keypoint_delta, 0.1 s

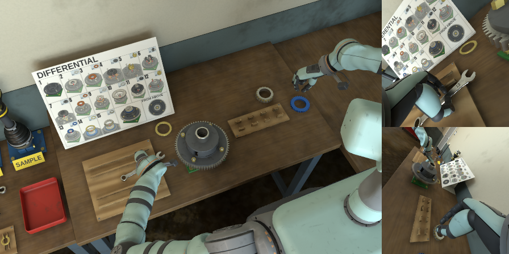R 347 977 741, 0 100 0, -97 0 23, 0, tips 12 30 105, 13 48 106, 5 37 63. L -173 1171 561, 2 100 6, 58 4 -81, 2, tips 15 -29 91, 15 -51 92, 5 -37 61. Base. Camera 1180, -1 85 52, 100 1 0

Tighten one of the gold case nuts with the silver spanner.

R500500500t500501500i500500500m500500500 L500505500500500501505501494t500498499i501505498m500500497 B500500500
